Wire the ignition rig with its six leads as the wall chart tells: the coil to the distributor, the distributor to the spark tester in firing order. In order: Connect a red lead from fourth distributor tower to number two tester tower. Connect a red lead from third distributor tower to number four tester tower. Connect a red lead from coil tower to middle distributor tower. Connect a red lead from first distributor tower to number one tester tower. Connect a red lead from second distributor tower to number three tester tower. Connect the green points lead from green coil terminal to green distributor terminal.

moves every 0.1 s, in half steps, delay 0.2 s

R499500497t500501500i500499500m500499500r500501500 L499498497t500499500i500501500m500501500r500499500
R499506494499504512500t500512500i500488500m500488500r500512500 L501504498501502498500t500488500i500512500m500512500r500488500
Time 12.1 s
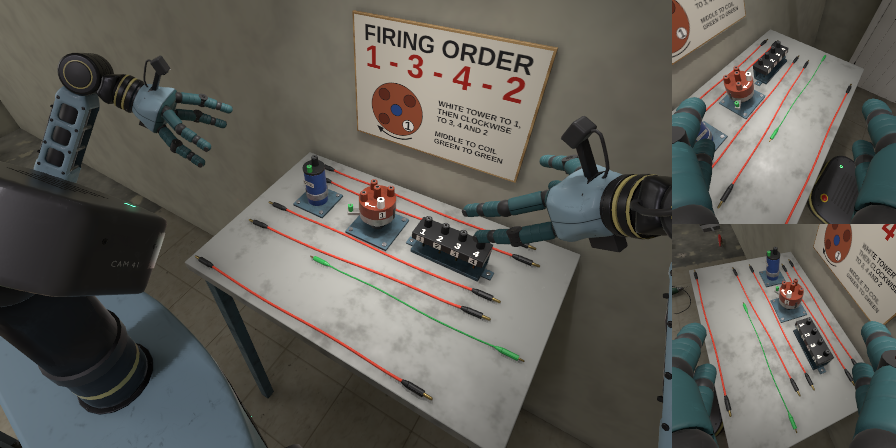C546 R553593346461557572584490554112t519434631i519566631m481566631r481434631e560613252 L439605410585552489492492401112t519566631i519434631m481434631r481566631e357633378

R498518489498510532500 L504514501505502496500i500512500m500512500
R498528484496518555500t500511500i500489500m500489500r500511500 L509524504510504492500t500489500i500511500m500511500r500489500
R500536483495526576500t500511499i500490499m500490499r500510499 L515532506512506489500t500489500i500511500m500511500r500489500
R499534487494530588500t500511500i500489500m500489500r500511500 L520538506515508488500t500489500i500511500m500511500r500489500
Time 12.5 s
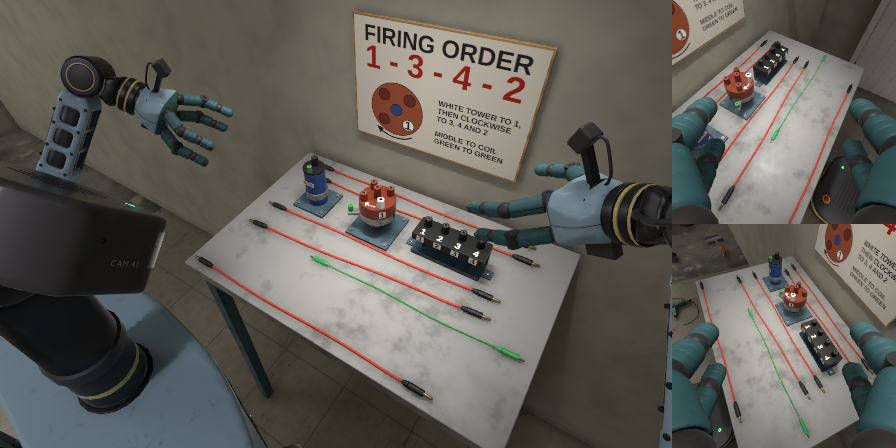C546 R553595346457553573586501550094t519445631i519556632m481556632r481444632e560615250 L439607411585551489491494401095t519555631i519444631m481444631r481556631e357634377

R500530493492534591500t500511500i500489500m500489500r500511500 L523540506516508491500t500489500i500511500m500511500r500489500
R503524499492536591500t500512500i500489500m500489500r500511500 L524540504514508493500t500489500i500511500m500511500r500489500
R506520506492536591500t500512500i500489500m500489500r500511500 L525538502516508494500t500489500i500511500m500511500r500489500
R510518509492536591500t500512500i500489500m500489500r500511500 L527536499515508496500t500489500i500511500m500511500r500489500
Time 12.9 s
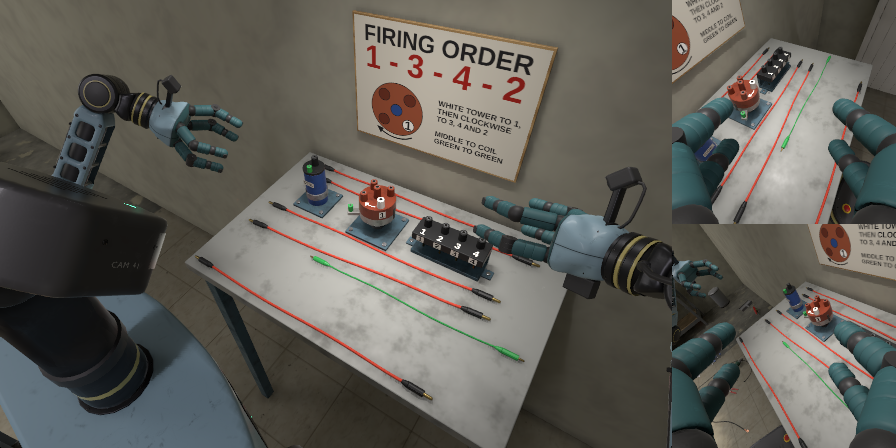C546 R553601344450528582578555530066t519460631i519543631m481543631r481457631e557622236 L444614412588546489485505401068t519541631i519457631m481457631r481543631e359641375

R515518513492536591500t500512500i500488500m500488500r500512500 L530534499517508497500t500488500i500511500m500511500r500489500
R520518516492538591500t500512500i500488500m500488500r500512500 L531532497516508498500t500488500i500512500m500512500r500488500
R525520517493538589500t500508500i500488500m500488500r500512500 L532530495516508501500t500488500i500512500m500512500r500488500
R529524517493540589500t500506500i500489500m500489500r500511500 L533528494515508503500t500494499i500512499m500512499r500488499
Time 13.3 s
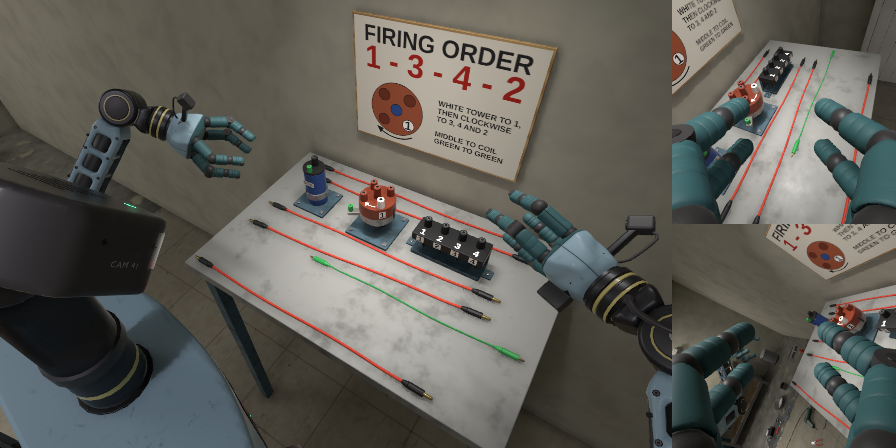C546 R556604347460506592540591511038t519475631i519529632m481529632r481471632e554624228 L449621412589545489480515403041t519526632i519470632m481470632r481530632e360644374

R533526515494540590500t500504500i500494500m500494500r500506500 L533528491515508506500t500496499i500506499m500506499r500494499
R535528512496540589500t500503499i500496499m500496499r500504499 L533528491516508508500t500498499
R537532510497540590500t500508497i500490496m500490496r500510496 L534526489518510510500t500494499i500506498m500506498r500494498
R537536506497540590500t500501500i500498500m500498500r500502500 L534526489518510512500t500501500i500501500m500501500r500499500
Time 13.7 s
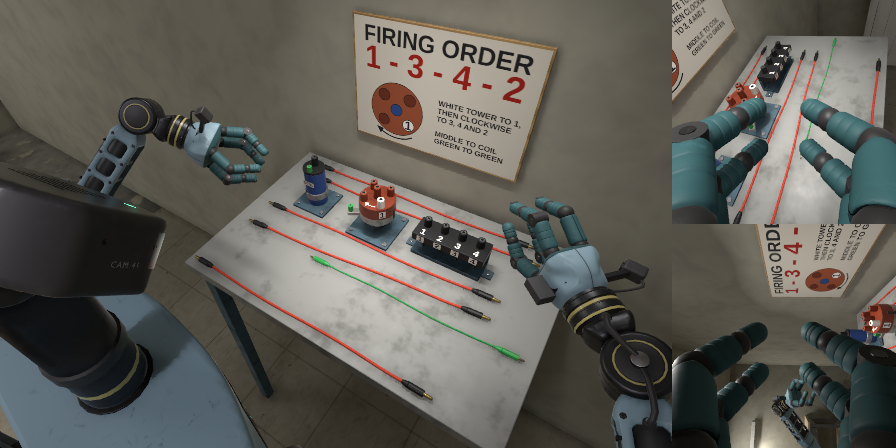C546 R563608351484494599486599504022t519481631i519520631m481520631r481480631e552623223 L456627411586549489474523406024t519519631i519479631m481479631r481521631e361643375

R535540502498540588500t500498501 L534526489519510515500t500497499i500507498m500507498r500493498e496456524
R534544496500542589500 L529524489519508518500t500502501i500499501m500499501r500501501
R533546491500542589500 L525522488518506520500i500499501m500499501r500501501
R530548484503544589500i500501500m500501500r500499500 L519520489519504522500
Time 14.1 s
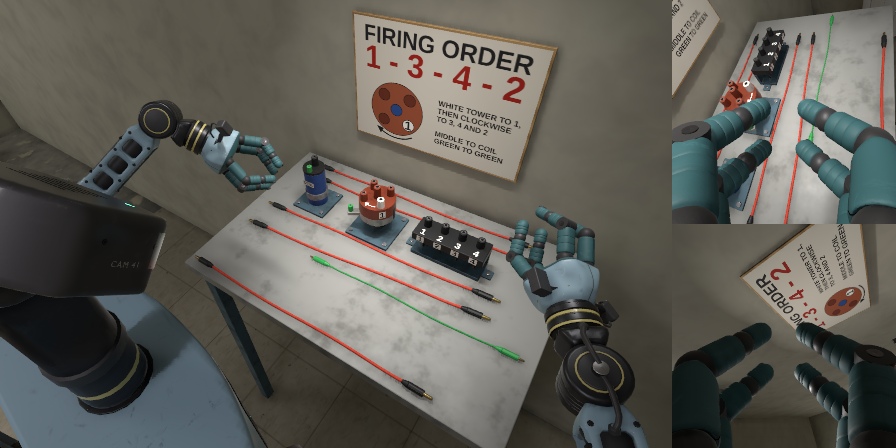C546 R570615352513494599436576513019t519482631i519517631m481517631r481483631e551621222 L462632410581558489466531411017t519517630i519484630m481484630r481516630e360636379

R527552482504544587500e501512506 L517520490519504522500
R520554477506544588500e500522507 L510518492519504522500
R516554472507544587500 L506518492518502524500e498434518
R510552468507546587500 L501518496518500524500e508454517
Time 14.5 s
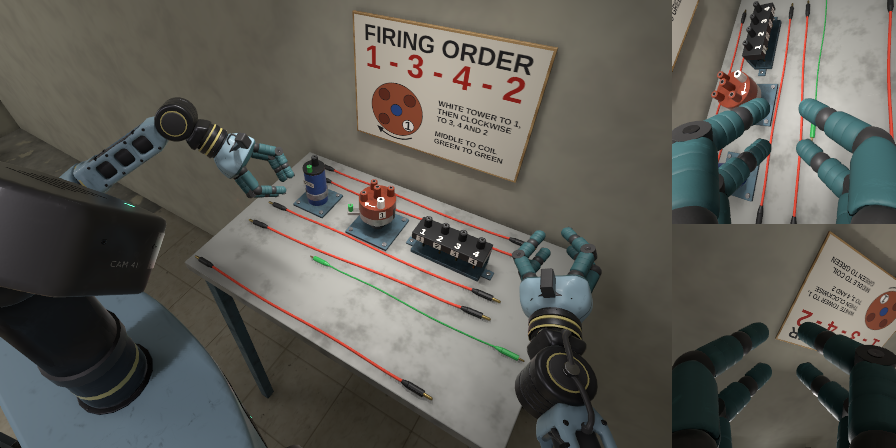C546 R576624350537505593413537533021t519481631i519518631m481518631r481482631e551621222 L465636408573568494460536416021t519518631i519482631m481482631r481518631e360627382

R505550465508548585500 L498516496516500523500
R497548462508550585500 L492516497516500523500
R489548459509550583500 L491514496519498522500
R483544454509552583500 L488512497519496522500
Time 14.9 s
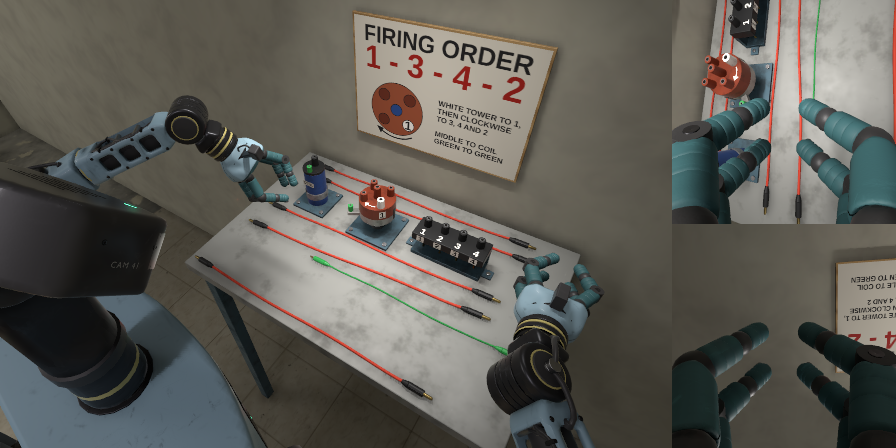C546 R578635343555529578423482561021t519481631i519518631m481518631r481482631e551625223 L465640408560580502453538420021t519518631i519482631m481482631r481518631e362619386

R478540451508554580500 L486510495519496522500
R470534448508556580500 L485510494519498522500
R461528447507558579500 L483512493519498522500
R453520444505560578500 L480512491519498522500
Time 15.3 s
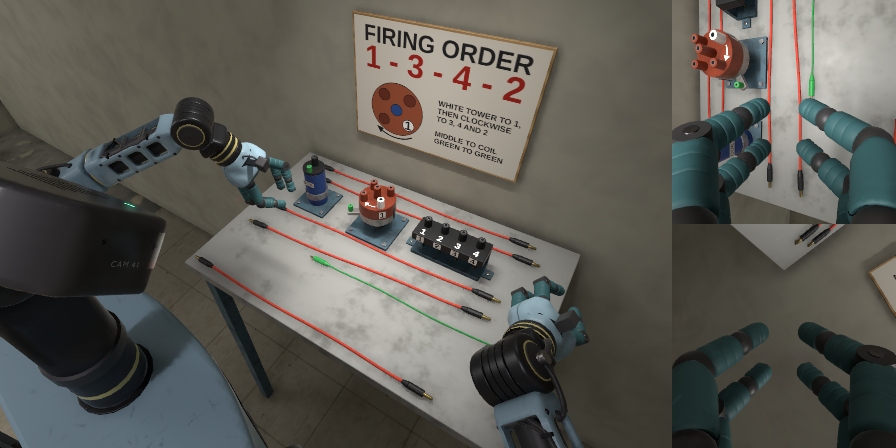C546 R575643335557552564459451577021t519481631i519518631m481518631r481482631e551627225 L463642408550586512450540423021t519518631i519482631m481482631r481518631e364621388

R448512441503562577500 L478510490519498522500
R447502440501562573500 L477508487519498522500
R445494441498558567500 L480508484518500520500
R451488448496550555500 L482506483516502516500
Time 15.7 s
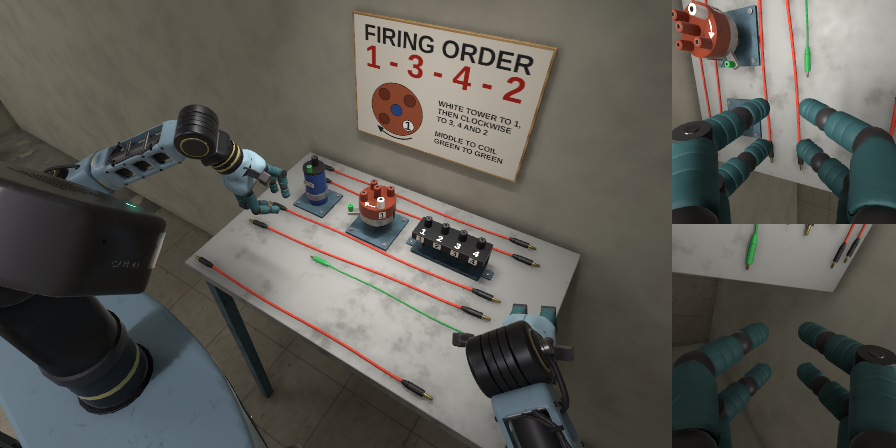C546 R565648323544578544524443578021t519481631i519518631m481518631r481482631e552629227 L459644406536590524444542428021t519518631i519482631m481482631r481518631e368623390

R461486457497538544500 L486506485511502512500
R474488470498526528500 L491504489506500509500
L494502494504500505500
hold
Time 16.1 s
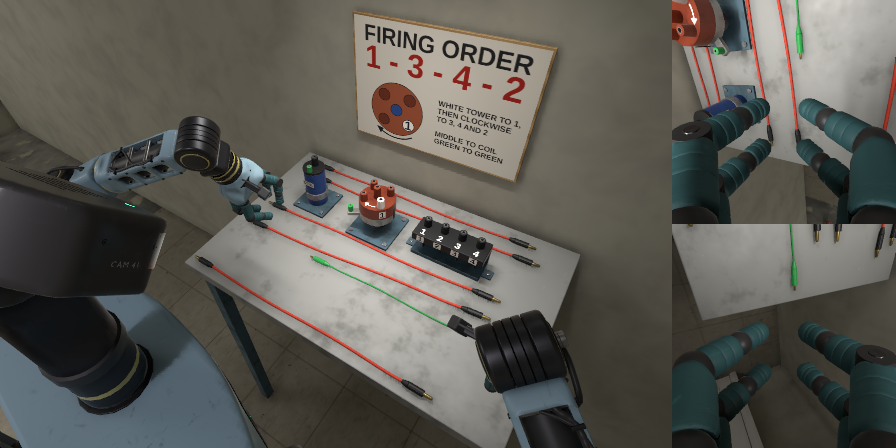C546 R557646315529590533558456568021t519481631i519518631m481518631r481482631e552630229 L456646404529591531440542432021t519518631i519482631m481482631r481518631e369623391

R498498499499500502500
hold
hold
hold
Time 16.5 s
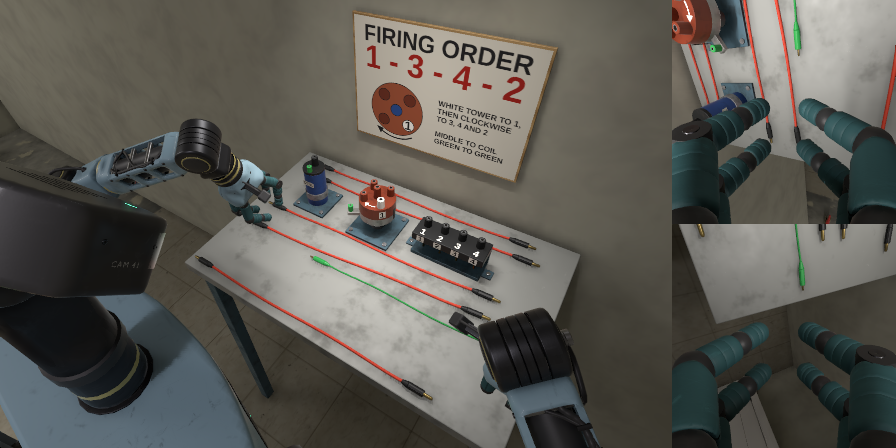C546 R557646314528591531560458568021t519481631i519518631m481518631r481482631e553630229 L456646404528591532440542433021t519518631i519482631m481482631r481518631e370623391

hold
hold
R499498497 L497498498
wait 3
R498498499
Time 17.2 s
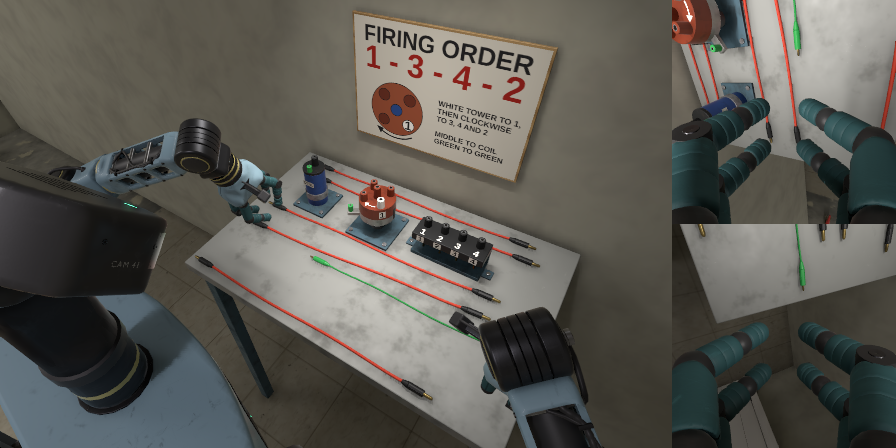C546 R557646314528591532560458568021t519481631i519518631m481518631r481482631e553630229 L456646404528591532440542433021t519518631i519482631m481482631r481518631e369623391

B503501501
B512504504
L500500500 B523507509
B534511513
B542514515
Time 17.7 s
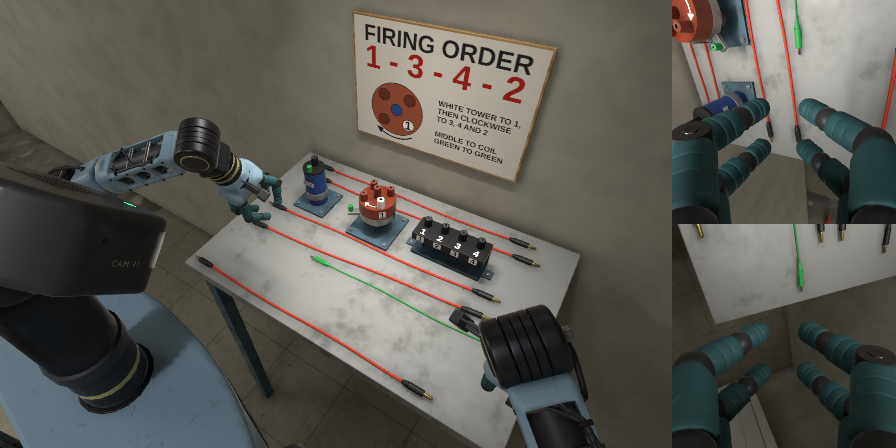C546 R557645317528590532560457568021t519481631i519518631m481518631r481482631e555630236 L456645406528590533440543432021t519518631i519482631m481482631r481518631e370623395

B548516517
B552516519
B553517520
B551517519
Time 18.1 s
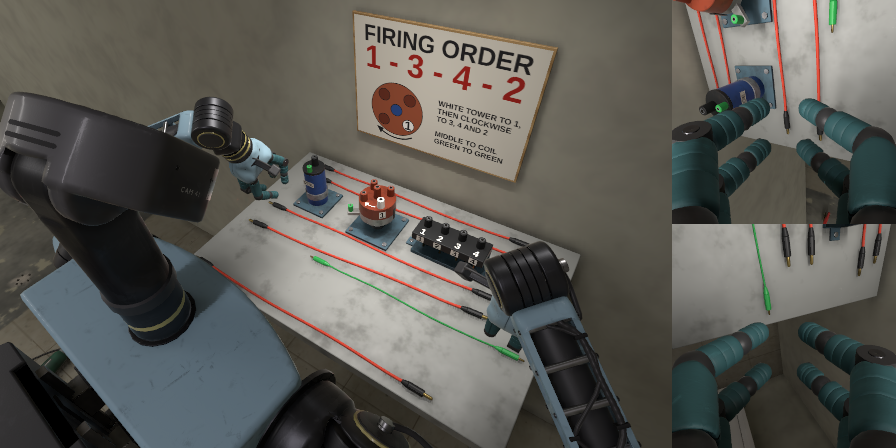C546 R564646343526591533556458571021t519481631i519518631m481518631r481482631e566630262 L458646427526591533444542429021t519518631i519482631m481482631r481518631e373623411

B546515517
B539512514
B529509511
B519506507
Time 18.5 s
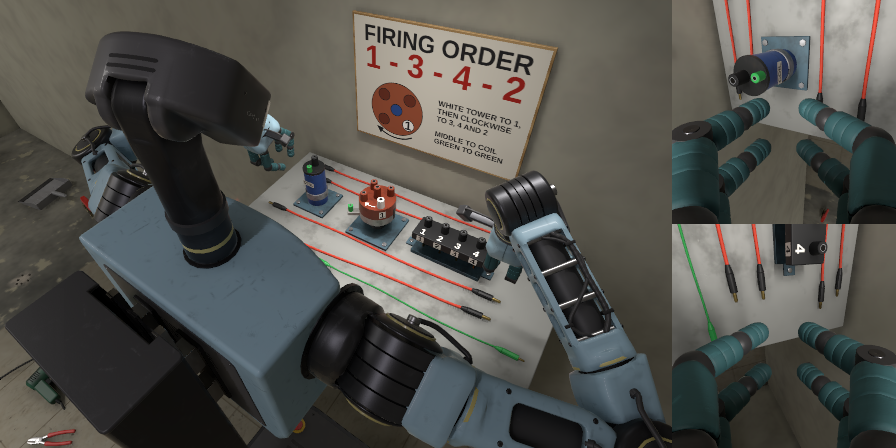C546 R569646371524591534552458574021t519481631i519518631m481518631r481482631e575630288 L459646449524591534447542426021t519518631i519482631m481482631r481518631e374623427

hold
hold
hold
hold
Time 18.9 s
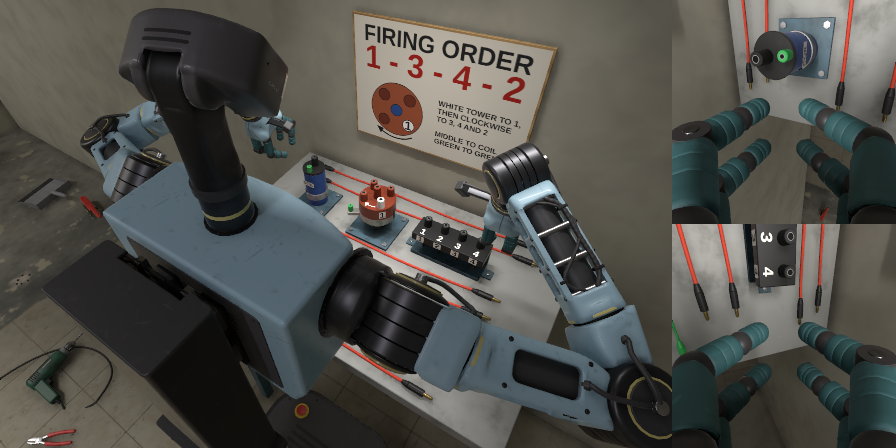C546 R570646379524591535551458575021t519481631i519518631m481518631r481482631e577629294 L459646455524591535449542425021t519518631i519482631m481482631r481518631e374623431

hold
hold
L498500499
hold
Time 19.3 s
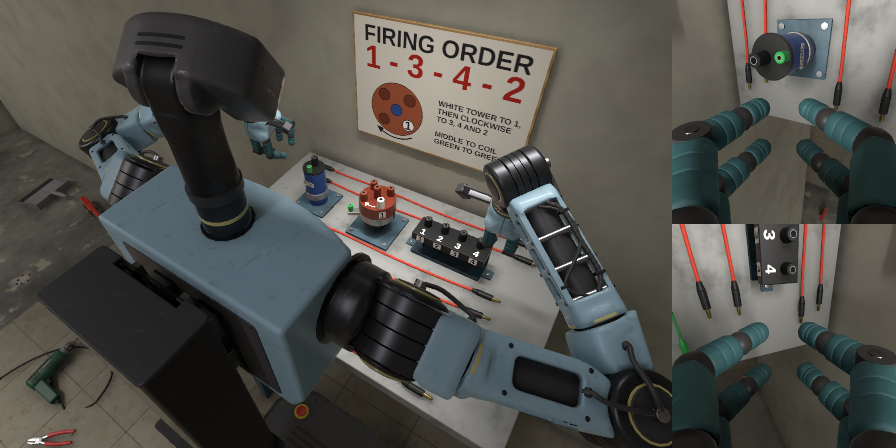C546 R570646379524591535551458575021t519481631i519518631m481518631r481482631e577630294 L459646455524591535449542425021t519518631i519482631m481482631r481518631e375623431

hold
hold
hold
R515514520498498503500t500501500i500499500m500499500r500501500 L509512526497500501500t500499500i500501500m500501500r500499500
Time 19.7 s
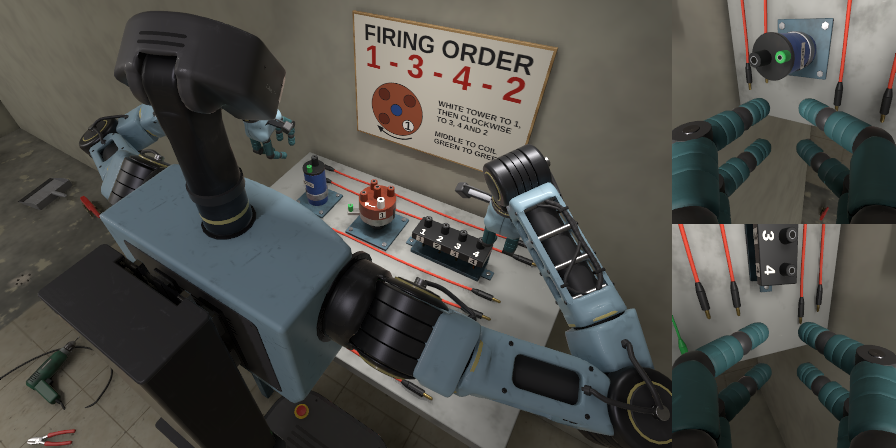C546 R570645379524591535551458575021t519481631i519518631m481518631r481482631e577630294 L459645455524591535449542425021t519518631i519482631m481482631r481518631e375623431

R532530541494498506500t500504499i500494498m500494498r500506498 L522524553494500501500t500496498i500506498m500506498r500494498
R547552566492496509500t500501500i500499500m500499500r500501500 L534542586492500504500t500499500i500501500m500501500r500499500
R556570581492496509500t500501500 L542556606491500503500
R556584589493496507500 L545568615491502503500
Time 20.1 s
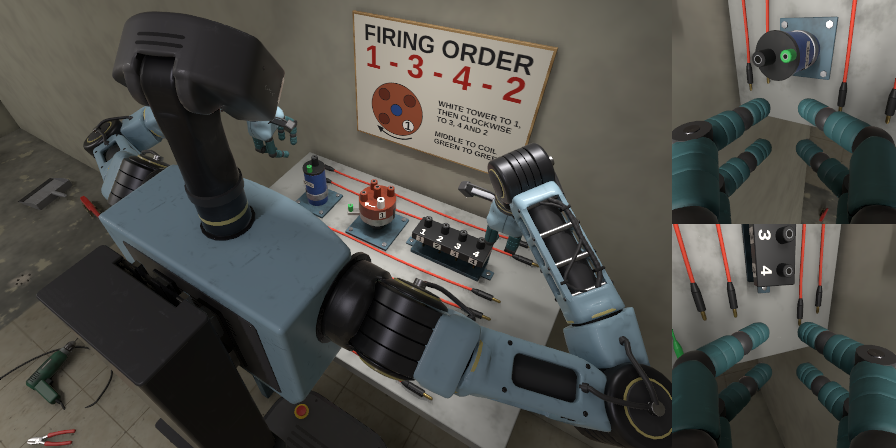C546 R573648382522592534551460576018t519482631i519517631m481517631r481483631e577632297 L460647459523591534449541425018t519517631i519483631m481483631r481517631e377625432

R551590585494496506500 L544578610493502503500
R546596582496496502500 L545590593496500502500
R547598577499496502500 L549602577498500503500
R547594570500498500500 L551606556499500502500
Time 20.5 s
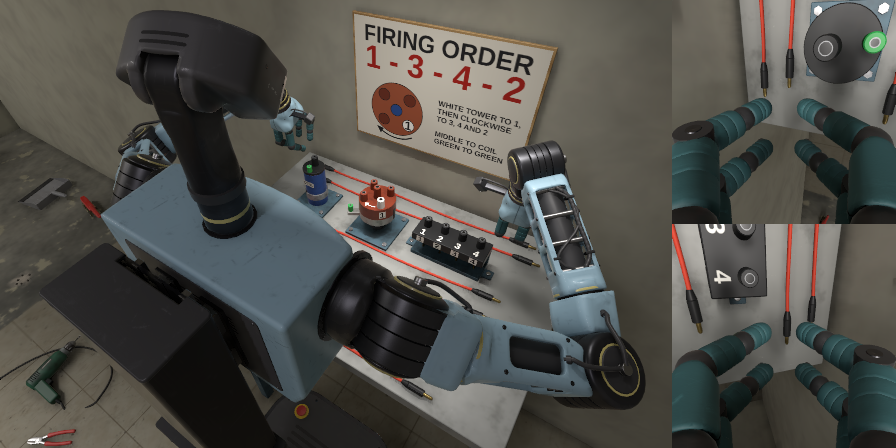C546 R584664399515595528551469580017t519483631i519517631m481517631r481483631e575640313 L469661481521594526447533422018t519517631i519483631m481483631r481517631e393635437

R543586561 L551600539500500500500
R536568546 L543582522
R528550533 L533562512
R518528517 L518534505503500499500
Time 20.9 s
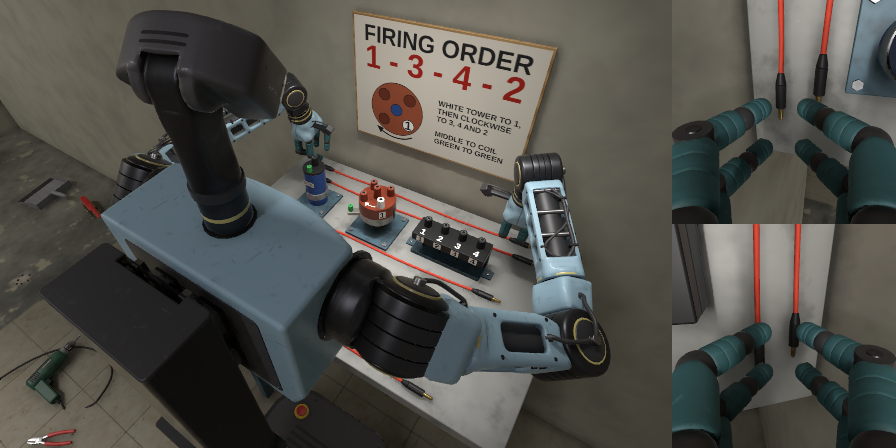C546 R592681412513596526551471581017t519483631i519517631m481517631r481483631e572644324 L479680491519595523446530421018t519517631i519483631m481483631r481517631e405641438

R507512507 L507514500
hold
hold
hold
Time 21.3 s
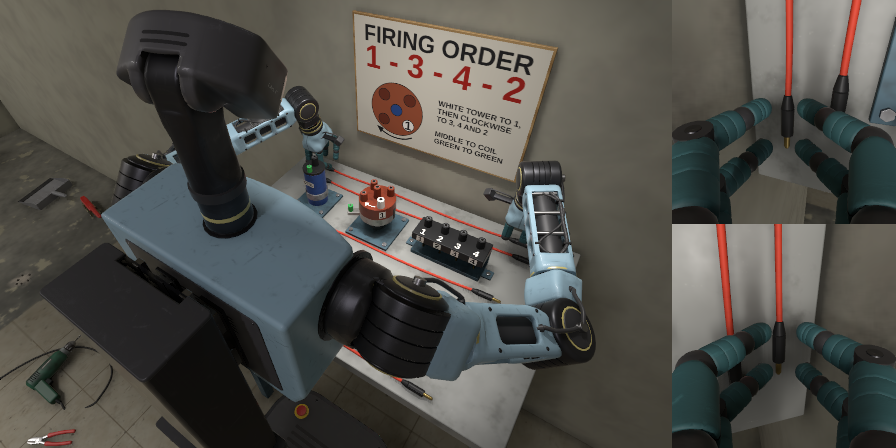C546 R595686415514595527551470581017t519483631i519517631m481517631r481483631e571645326 L482686492519595524446531421018t519517631i519483631m481483631r481517631e407642437

R502504501492500504500 L502506504495500504500
R504512505486502510500 L506512506488500507500
R505518511482504512500 L507518507486500510500
R506524509479504513500 L507522507485500512500
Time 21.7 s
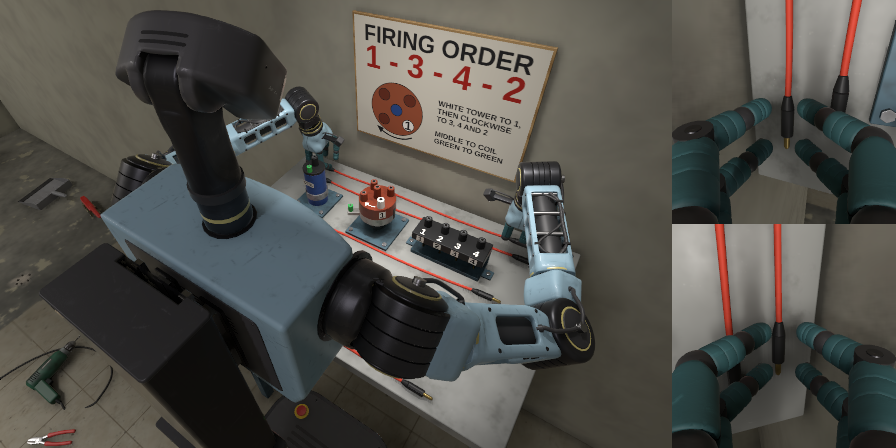C546 R595687415513596525551472581017t519483631i519517631m481517631r481483631e570644329 L482687493518596522446529421018t519517631i519483631m481483631r481517631e410642438

R502526504482504509500 L505524503487500508500
R500526500486504507500 L501524498490500508500
R498520499492502504500 L498520496
R497514498495500504500 L498516496496500502500
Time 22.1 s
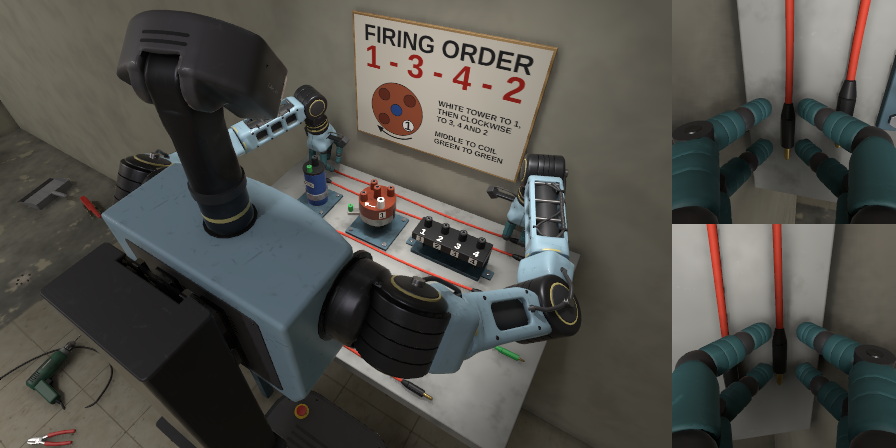C546 R596692417505599513555486583017t519483631i519517631m481517631r481483631e568642337 L484691494513598513445518419018t519517631i519483631m481483631r481517631e417641439

R496508495492500504500 L496510495490500508500
R496506495487500508500 L494506494481500514500
R496504495487500508500 L497504493480500515500
R498504496490500508500 L497504493483500510500
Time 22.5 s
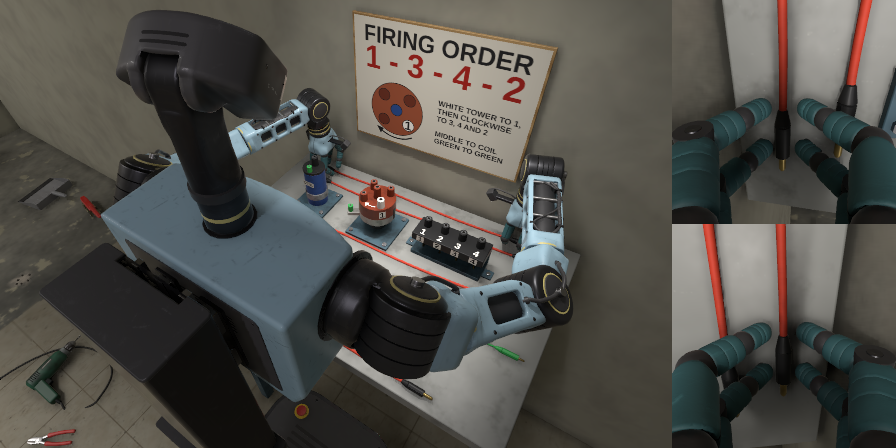C546 R596694417503600509555491583017t519483631i519517631m481517631r481483631e567642340 L483694493510599510444514418018t519517631i519483631m481483631r481517631e419641438

L497502493491500506500
hold
hold
R498500496
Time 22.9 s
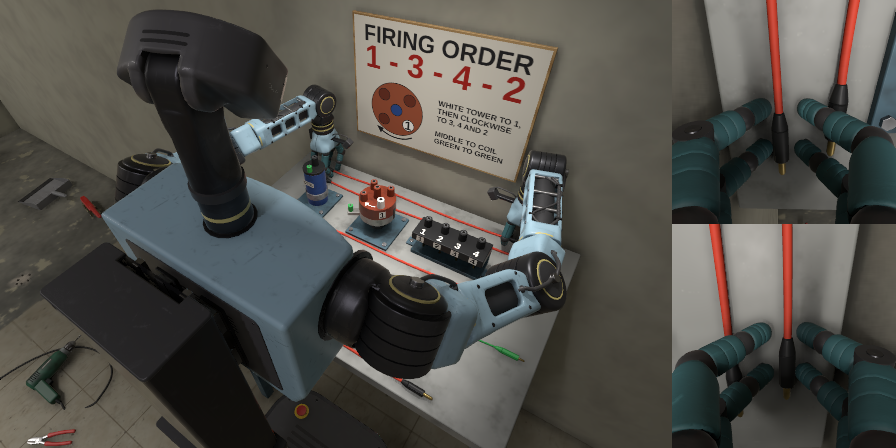C546 R596695416498600502556499583017t519483631i519517631m481517631r481484631e566640344 L483695493503600499443501418018t519517631i519483631m481483631r481517631e426639439

hold
Rm500499500 Lm500501500
Rt500503500i500497500m500496500r500502501 Lt500496500i500503500m500504500r500497500
R499502497t500505500i500495500m500495500r500504500 L499502497t500495500i500505500m500505500r500496500
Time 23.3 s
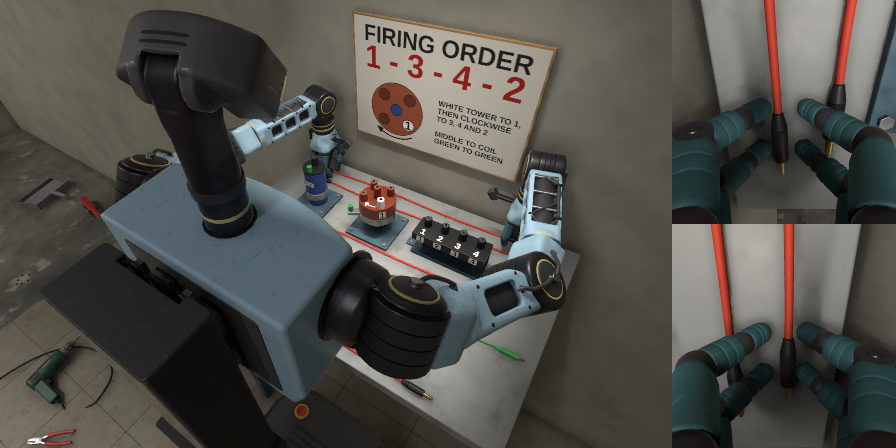C546 R596695416498600502556499583017t519483631i519517631m481518631r481484631e566640344 L483695492502600499443500418018t519517631i519483631m481482631r481517631e426639439

R499506497t500505500m500495500r500504500 L498506499t500495500m500505500r500496500
Rt500505500i500495500m500495500r500505500 Lt500495500i500505500m500505500r500496500
R500506500500500500500t500505500i500495500m500495500r500505500 Lt500495500i500505500m500505500r500495500
Rt500505500i500495500m500499500r500501500 Lt500495500i500505500m500501500r500500501
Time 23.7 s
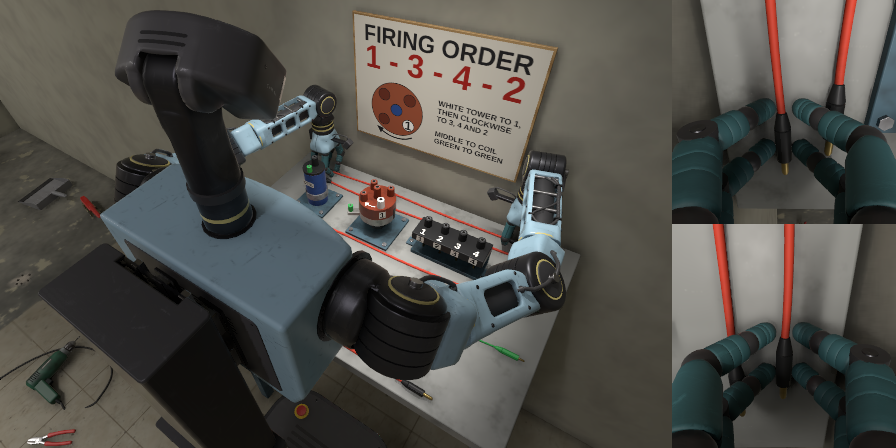C546 R595695416498600502556499583008t519488631i519513631m481514631r481485631e566639344 L483695492502600499443500418009t519512631i519487631m481486631r481514631e427638439

Rt500505500i500495500r500500499 Lt500495500i500505500r500501500
Rt500506500i500494500 Lt500494500i500506500
Rt500501499i500493499 Lt500499499i500507499
Rt500504498i500494498m500496499r500503499 Lt500497499i500504499m500501500r500499500
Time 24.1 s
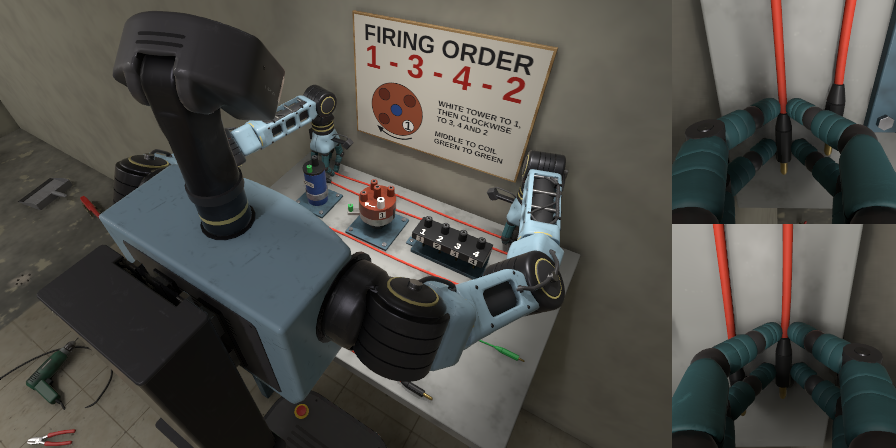C546 R596695416499600502556499583002t519492632i519510632m481513631r481485631e566639345 L483695492502600499443500418003t519508632i519490632m481486631r481514631e427638439

Rt500511494i500484492m500486494r500514495 Lt500491496i500512494m500510496r500490496
Rt500518492i500476487m500477489r500523490 Lt500484492i500521489m500519491r500480491
Rt500521489i500472483m500474486r500526487 Lt500479489i500528483m500526486r500473486
Lr500475487
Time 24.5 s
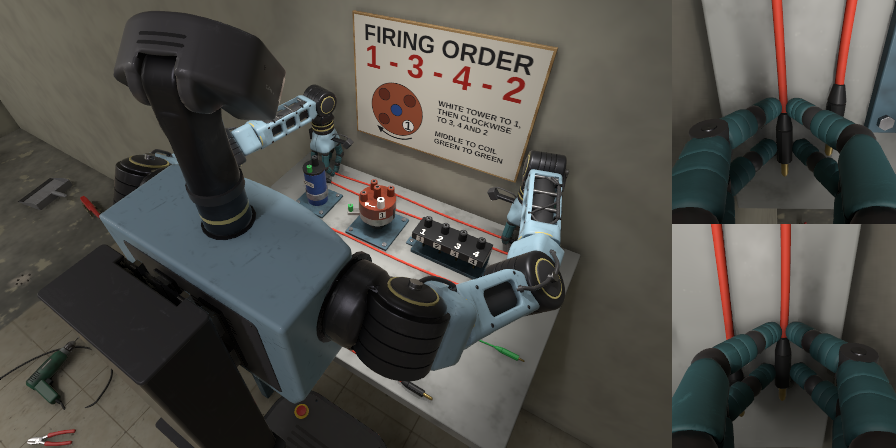C546 R596695416498600502556499583001t518491632i519509632m481512631r481487631e566639345 L483695492502600499443500418002t519508632i519491632m481488631r481513631e427638439

Ri500473484
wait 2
R498498499 L498498499
R499488497 L499488497
R499468497507500507500 L499468497496498492500
R498446496513504516500 L501446496489494481500
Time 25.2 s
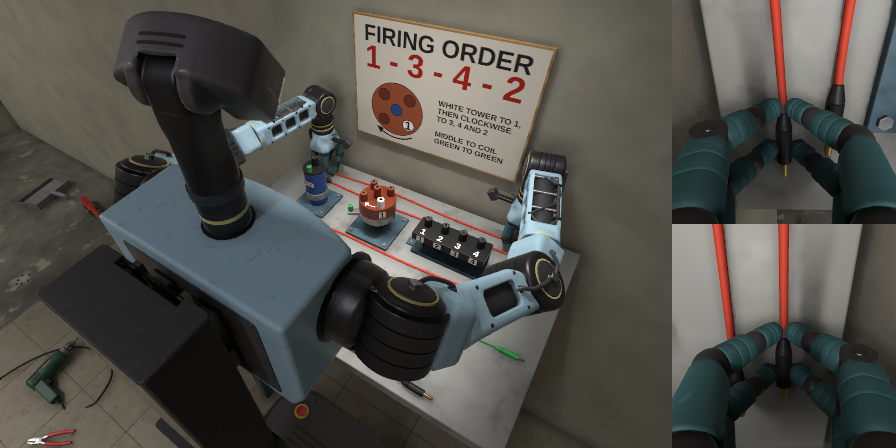C546 R596695416498600502556499583001t518492632i519509632m481511631r481488630e566639344 L483695492502600498443500418001t519508632i519491632m481488631r481512630e426639439

R495430497521508529500 L500430493480492469500
R494420498527510538500 L507422490475488459500
R492418502535512545500 L515420486472486452500
R487420505539514550500 L525418481469484445500e473500501
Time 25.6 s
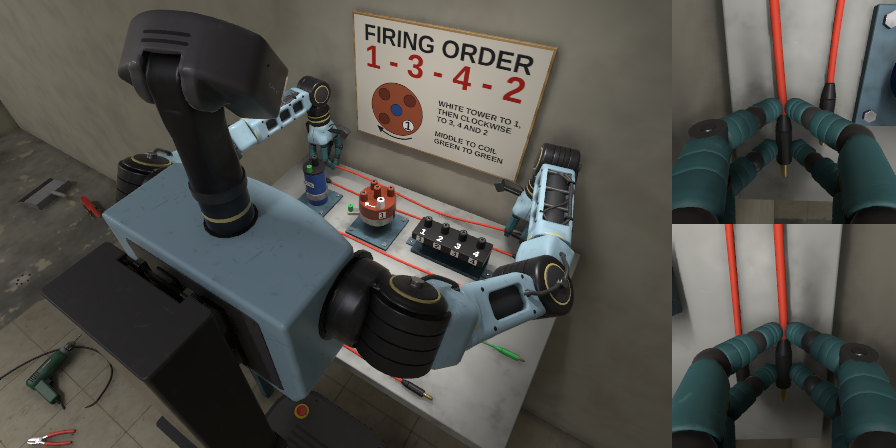C546 R595685416487598511558499581001t518492632i519509632m481511631r481488630e569638341 L483685492515598491446500416001t519508632i519491632m481488631r481512630e422637440

R480422508543516551500 L536422471469484443500
R473428511543518551500 L546426464470482441500
R470442509538528540500e497538454 L549442453474478446500
R469460503531542528500e490554436 L543456447481472453500
